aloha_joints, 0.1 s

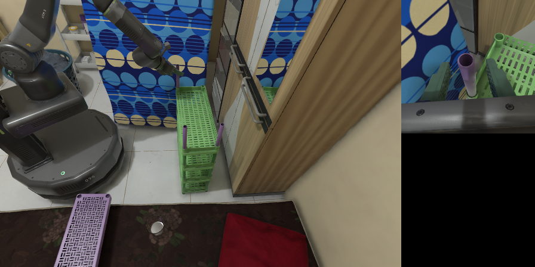R joints 34 49 89 105 24 55, 618 -250 476, 79 -6 -61, -7 -100 0, 46. Torso joints 174. Camera 69 -959 1055, 47 43 -77, 73 -67 8
[0.593, 0.855, 1.554, 1.831, 0.419, 0.954, 0.42, 0.174]

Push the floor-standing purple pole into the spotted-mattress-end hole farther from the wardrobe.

[0.618, 0.826, 1.604, 1.843, 0.440, 0.920, 0.51, 0.174]
